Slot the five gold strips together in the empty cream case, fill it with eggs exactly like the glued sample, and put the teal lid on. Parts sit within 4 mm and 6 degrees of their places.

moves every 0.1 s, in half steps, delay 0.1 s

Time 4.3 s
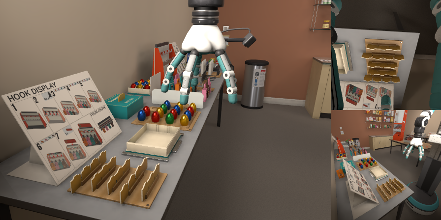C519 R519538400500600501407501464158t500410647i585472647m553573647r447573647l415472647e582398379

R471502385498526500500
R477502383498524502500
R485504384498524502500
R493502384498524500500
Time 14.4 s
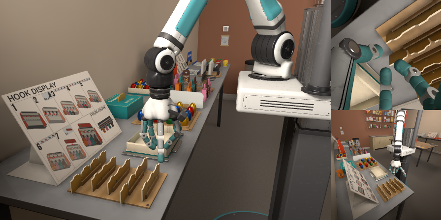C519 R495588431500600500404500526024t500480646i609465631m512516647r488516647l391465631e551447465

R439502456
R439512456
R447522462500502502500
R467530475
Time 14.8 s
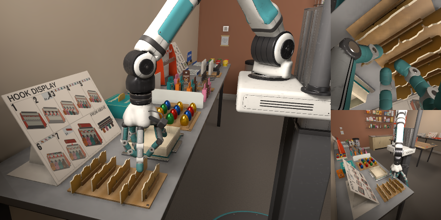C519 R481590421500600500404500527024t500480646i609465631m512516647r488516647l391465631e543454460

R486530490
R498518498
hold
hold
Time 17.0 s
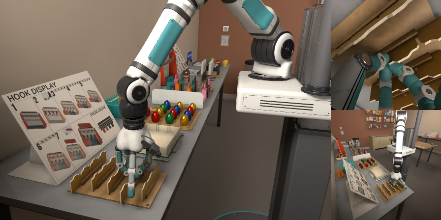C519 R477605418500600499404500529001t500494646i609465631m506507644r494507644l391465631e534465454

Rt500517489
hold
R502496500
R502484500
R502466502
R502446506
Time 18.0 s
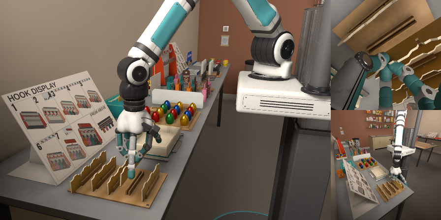C519 R478592422500600499404500529001t500494646i609465631m506507644r494508644l391465631e540457459

R513488612498500498500
R513496614498500498500
R513498614498500498500
R513498614498500498500
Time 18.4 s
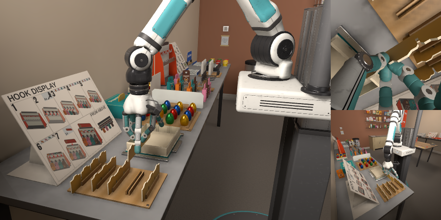C519 R479588443501600498404502529001t500494646i609465631m506507644r494508644l391465631e543450472

R515498614498500498500
R515500614498500498500
R513500610
R511504596500502498500
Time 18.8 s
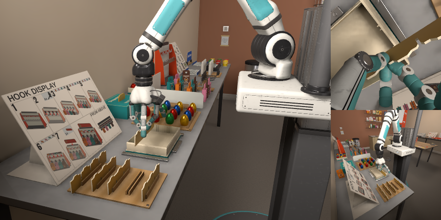C519 R481588468503600495404504528001t500494646i609465631m506507644r494508644l391465631e544447484

R510508578
R506516554500500500500
R505518532
R504512516
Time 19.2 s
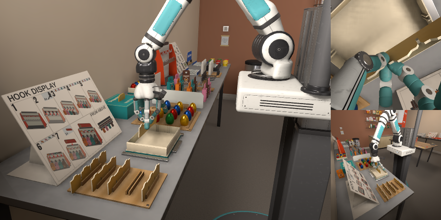C519 R483591489504600494404505529001t500494646i609465631m506507644r494508644l391465631e543447491

hold
hold
hold
R502506500498502496500
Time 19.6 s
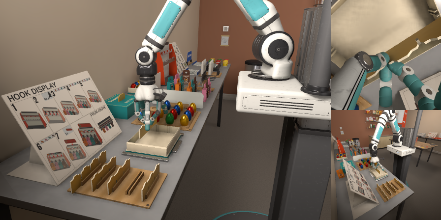C519 R483592491504600494404505529001t500494646i609465631m506507644r494508644l391465631e542448492

R502512502496502492500
R502516502
R502514502500500498500
R504508502
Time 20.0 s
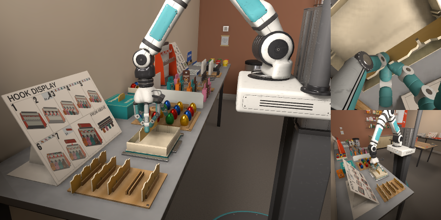C519 R483595491507599493405509530001t500494646i609465631m506507644r494508644l391465631e539450493

R504504504
R502506504
R502514502
R502520500502500500500
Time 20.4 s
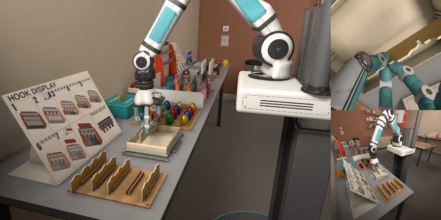C519 R483597491508599493405510530001t500494646i609465631m506507644r494508644l391465631e538452493

R502524498504500498500
R502522498506500498500
R500518498
R502510500502500500500
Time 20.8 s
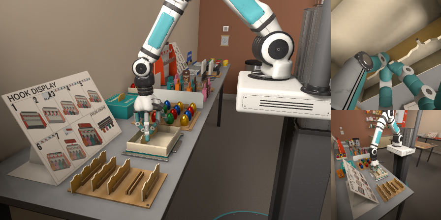C519 R483603491509600496405510530001t500494646i609465631m506507644r494508644l391465631e534455492

R502502500
hold
hold
Rt500503496i502499498m503504499r498503499l498499498
Rt500490500i503499498m504506500r496506500l497499498
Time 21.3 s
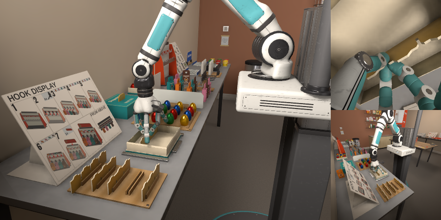C519 R483604490509600497405510530000t500494646i609465631m506507644r494508644l391465631e533456492

Rm504506500r496506500
Rt500490500m504506500r495505500
Rt500490501m504506501r495507501
Rt500494501m503504502r497504502
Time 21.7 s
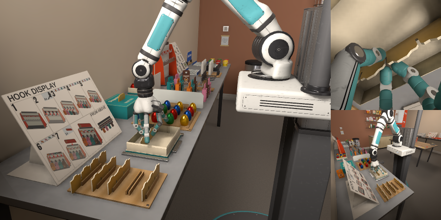C519 R483604490509600497405510530016t500485646i612464629m510513643r490513644l388464629e533456492

Rt500497501m501502503r499502503
Rm500500502
Rr501499501
hold
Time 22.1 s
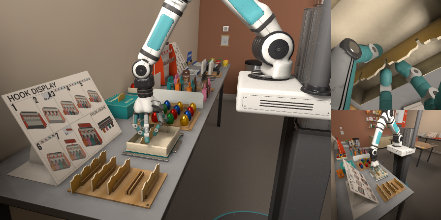C519 R483604490509600497405510530026t500479647i612464629m513517646r487517646l388464629e533456492

hold
hold
Rm500500501
hold
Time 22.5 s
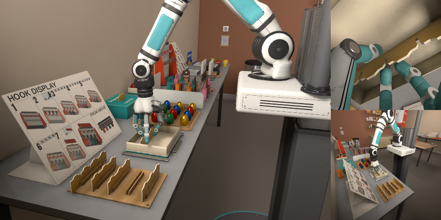C519 R483604490509600497405510530025t500479647i612464629m512517646r488516646l388464629e533456492

R502486502
R502464502
R492448486
R473446459502500502500
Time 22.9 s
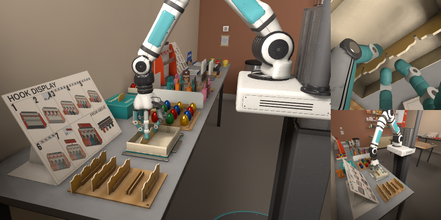C519 R483600491509600497405510530025t500479647i612464629m512517647r488516646l388464629e535454492

R454458433
R441478414500498502500
R435494406500498504500
R435498406500500506500
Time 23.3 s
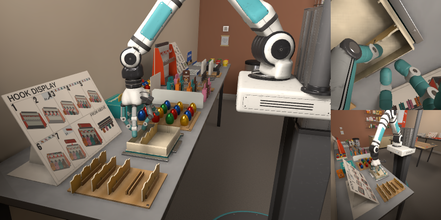C519 R472592474507600498405508530025t500479647i612464629m512517647r488516646l388464629e536453485

R437498406500500506500
R437498404502500506500
R435498404
R435498404500498504500
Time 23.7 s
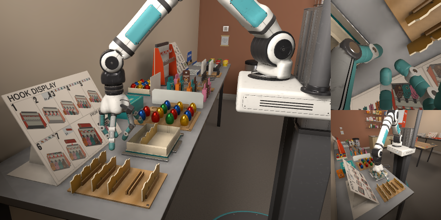C519 R459592455504600499405504530025t500479647i612464629m512517647r488516646l388464629e530460474

R439500412500498506500
R446502420
R458508437500500504500
R471514457
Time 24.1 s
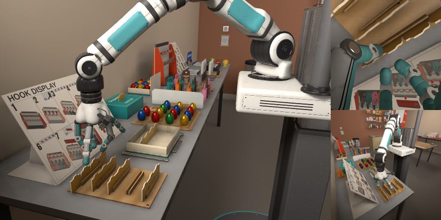C519 R446592435502600500404502529025t500479647i612464629m512517647r488516646l388464629e524472465

R487512478
R496504494498500502500
hold
hold
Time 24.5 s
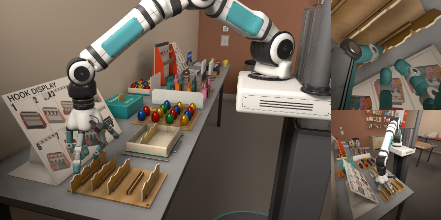C519 R441595429501600500404501529025t500479647i612464629m512517647r488516646l388464629e521478461

hold
R502512500
R502526500
R502534500
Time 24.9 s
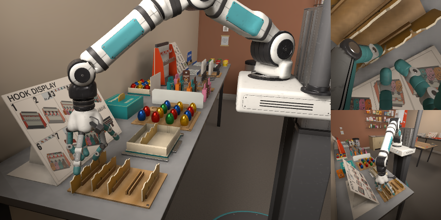C519 R441597429500600500404501529025t500479647i612464629m512517647r488516646l388464629e521478461

R502532502
R502528502
R502520502
R504510500
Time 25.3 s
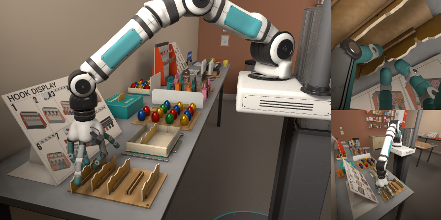C519 R441604429501600500404501529025t500479647i612464629m512517647r488516646l388464629e519483460

R502502500
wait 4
R502496502
hold
hold
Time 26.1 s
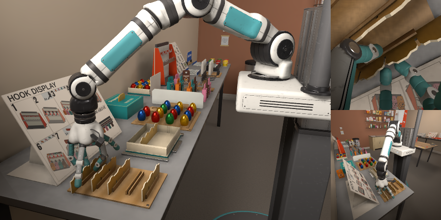C519 R441605429500600500404500529025t500479647i612464629m512517647r488516646l388464629e519484460

hold
Rt500513498m494492498r506492498
Rm492490495r507490496
Rt500514497m492489494r507490495
Rt500511496m492489493r508490493
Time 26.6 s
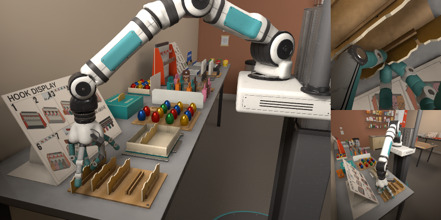C519 R441605429500600500404500529006t500490645i612464629m507510644r493510644l388464629e519484460

Rt500510496m493490494r508491494
Rt500515492m492490493r508491493
R502496500t500519490m491490492r508491493
Rt500520488
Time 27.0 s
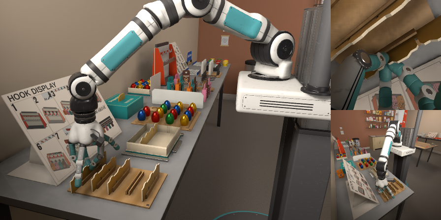C519 R441605429501600500404501529001t500493646i612464629m506507644r494507643l388464629e519484460

hold
Rt500518488m492489491r509489492
hold
Rr509489491
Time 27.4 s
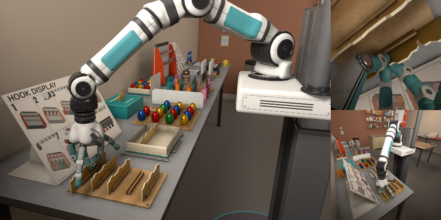C519 R441605428501600500404501529001t500495646i612464629m506508644r494508644l388464629e519484460

R502494502
R502480502
R502462502
R506444506
R516432516
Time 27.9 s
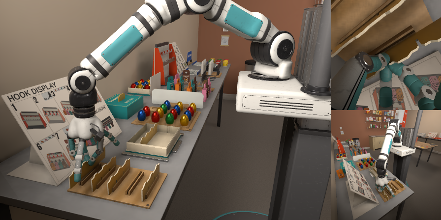C519 R441600429500600500404500529001t500495646i612464629m506508644r494508644l388464629e520481461

R541440541
R566456566
R580474580502500498500
R584490585502500496500
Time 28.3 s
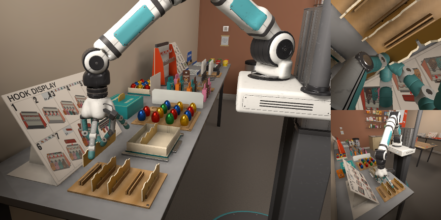C519 R451589439500600500404500529001t500495646i612464629m506508644r494508644l388464629e527467466

R585498589502500496500
R585498589502500496500
R585498589502500496500
R585498589502500496500
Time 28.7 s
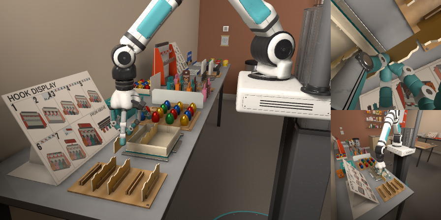C519 R469588459502600501404502529001t500495646i612464629m506508644r494508644l388464629e537454475

R585498587502500496500
R584500585502500496500
R574504576502500496500
R562508562
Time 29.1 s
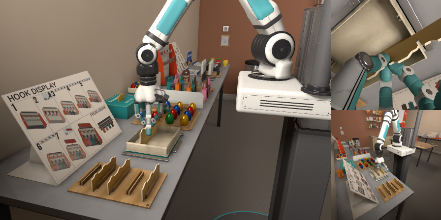C519 R487588478505600502404504529001t500495646i612464629m506508644r494508644l388464629e546446484

R543514543
R527518527502502498500
R514514512
hold
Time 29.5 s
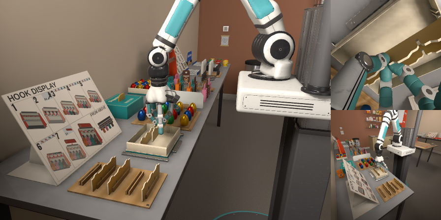C519 R495591486506600502405505529001t500495646i612464629m506508644r494508644l388464629e548444488

hold
hold
R502506504500500498500
R502514504498498496500
R500516502
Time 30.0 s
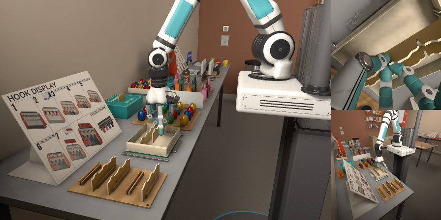C519 R495593486507600503405506530001t500495646i612464629m506508644r494508644l388464629e547445488

R502514502
R502508500
R502504498
R502506498
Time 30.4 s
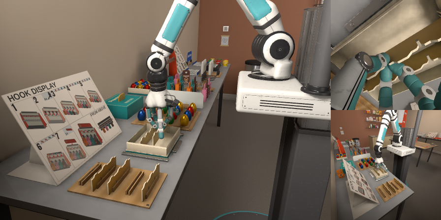C519 R495596487508600502404507529001t500495646i612464629m506508644r494508644l388464629e544447488

R502514500
R502520502498500502500
R502522504494500502500
R504522504494500502500
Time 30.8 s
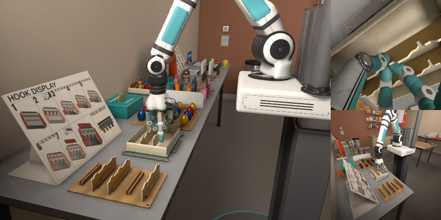C519 R495599486508600502404507529001t500495646i612464629m506508644r494508644l388464629e542449488

R504520504496500502500
R502512502498500502500
hold
hold
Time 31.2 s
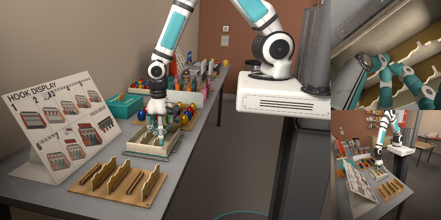C519 R495604487507600498404507529001t500495646i612464629m506508644r494508644l388464629e539451489

hold
Rt500504496m503504499r498504499
Rt500490500m504506500r496506500
Rm504506500r495506500
Rt500490500m505506500r495505500
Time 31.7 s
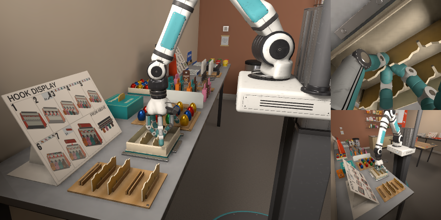C519 R495604487507600498404507529006t500494645i612464629m508511643r493511643l388464629e538451489

Rt500490501m505506501r495506501
Rt500493501m503503502r498503502
Rt500496501m501501502
Rm499499502r501499502
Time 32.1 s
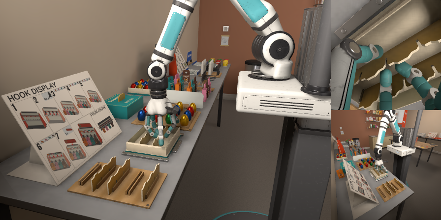C519 R495604487507600498404507529027t500480646i612464629m513518645r487517645l388464629e538451489

hold
hold
hold
hold
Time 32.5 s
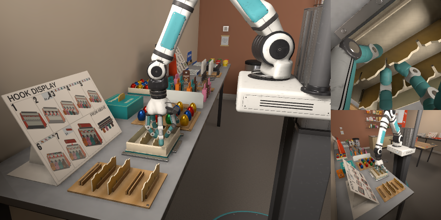C519 R495604487507600498404507529025t500479647i612464629m512517646r488516646l388464629e539451489

hold
hold
hold
hold
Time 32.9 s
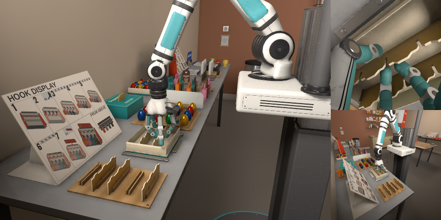C519 R495604487507600498404507529025t500479647i612464629m512517646r488516646l388464629e539451489

R502476500
R502454496
R501446470
R498452438500500502500
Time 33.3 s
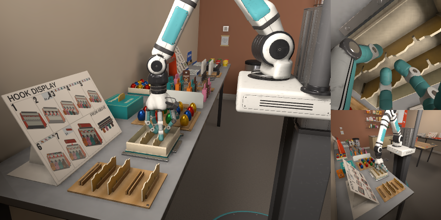C519 R495598485506600498404507529025t500479647i612464629m512517646r488516646l388464629e542448489

R493468408
R491484392500500502500
R489494388500500504500
R489498388
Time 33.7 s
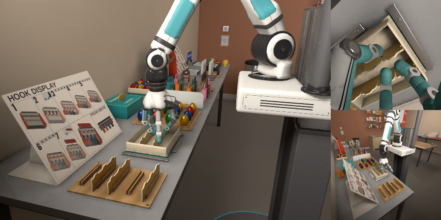C519 R493592464505600499404505529025t500479647i612464629m512517646r488516646l388464629e547445480

R491500386500500502500
R491500386500500504500
R491498386
R491498390498500504500
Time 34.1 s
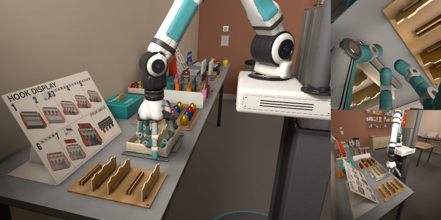C519 R491592439502600500404502529025t500479647i612464629m512517646r488516646l388464629e546448468

R493502400
R495506416
R496512440500500502500
R497514462
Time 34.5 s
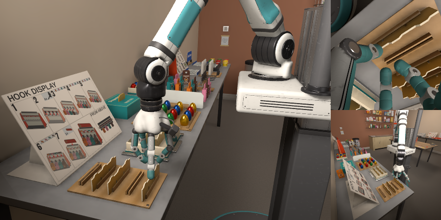C519 R490593420501600500404501529025t500479647i612464629m512517646r488516646l388464629e545453458

R501510482
R500502496
hold
hold
R502516500
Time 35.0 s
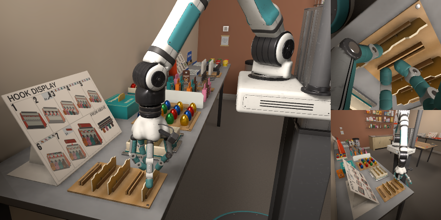C519 R489595414500600500404500529025t500479647i612464629m512517646r488516646l388464629e544456454

R502534500
R502538502
R502530502
R502514502
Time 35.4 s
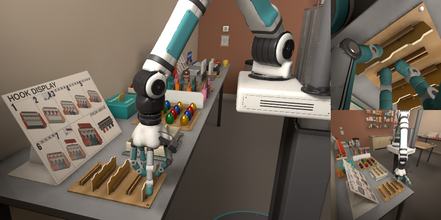C519 R489601414500600500404500529025t500479647i612464629m512517646r488516646l388464629e541460452

hold
R502498500
hold
Rt500509500m496494500r504494500
Rt500513499m493490496r507490496
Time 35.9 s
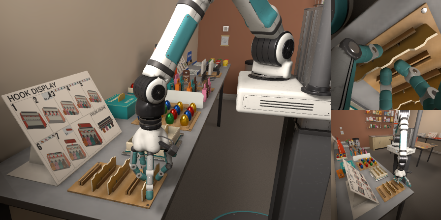C519 R489604414500600500404500529025t500479647i612464629m512517646r488516646l388464629e540461452

Rt500514497m493490495r508490495
Rt500513495m492489492r508489492
Rt500510495m492490493r508490493
Rt500514492
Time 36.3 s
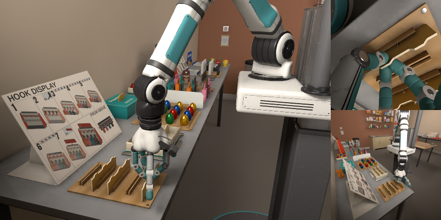C519 R489604414500600500404500529003t500492645i612464629m507508643r494508643l388464629e540461452

Rt500518490m492491494r508491493
Rt500519489m492491493r508490493
Rt500520488
Rt500522484
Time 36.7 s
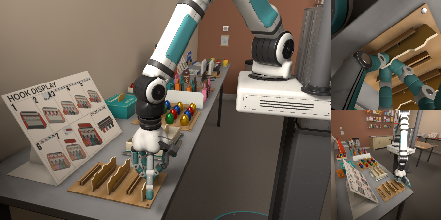C519 R489604414500600500404500529001t500494646i612464629m506508644r494508644l388464629e540461452

R502498502t500523483m491488490
Rt500522484r509488490
hold
R502494502
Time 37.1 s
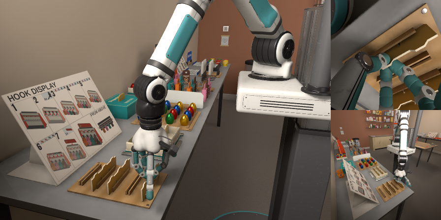C519 R489604414500600500404500529001t500496646i612464629m506509644r494509645l388464629e540461452

R502482502
R500466502
R502446506
R503434518500498500500
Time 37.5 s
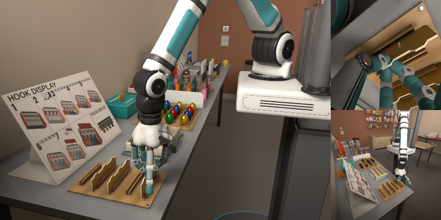C519 R489600414500600500404500529001t500496646i612464629m506509644r494509644l388464629e542459453

R506440550500486500500
R506454580498472500500
R507474598500458498500
R507488602500450498500
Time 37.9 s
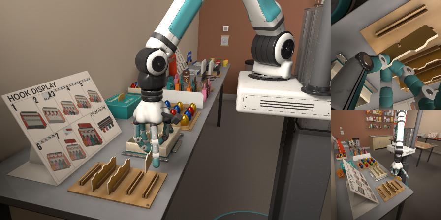C519 R489587427500600499401500514001t500496645i612464629m506509644r494509644l388464629e548450462

R507496600500448498500
R507498596502446498500
R507500592502446498500
R507500590502446498500
